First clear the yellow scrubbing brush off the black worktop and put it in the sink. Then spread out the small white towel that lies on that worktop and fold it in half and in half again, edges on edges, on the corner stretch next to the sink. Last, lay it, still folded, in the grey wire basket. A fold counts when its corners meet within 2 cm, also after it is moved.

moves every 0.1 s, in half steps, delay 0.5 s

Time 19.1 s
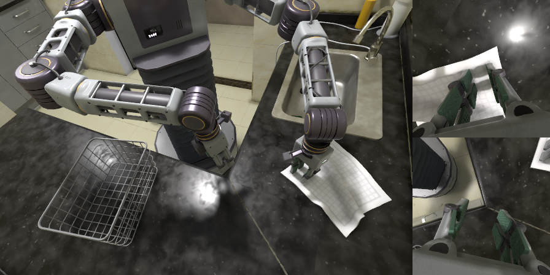C552 R489637332512599508553500415059e386570357 L553661329500600500447500585030e561587429

L468496516
L482486509
R501498502 L494472506
R509500503 L507448507
R523502506 L518434520500500500503
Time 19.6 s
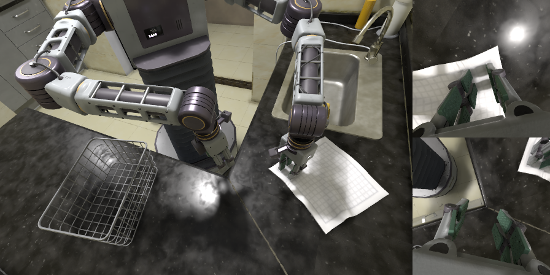C552 R489637332512599508553500415059e386570357 L542661334500600500447500585030e564587432

R546506513 L540436539
R569510517 L558448556500500500514e542476549
R586514518 L574466569e547478565
R593514518 L581482576501500502514
R594516520 L581492576
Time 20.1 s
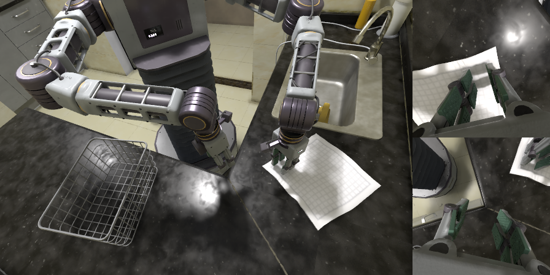C552 R491637332512599508553500415059e389570358 L541654336500600500447500585030e567584435

R591516519 L575496571502500499507
R585514516 L555498555
R575510513 L534498538
R555508512 L515496519
R534504509
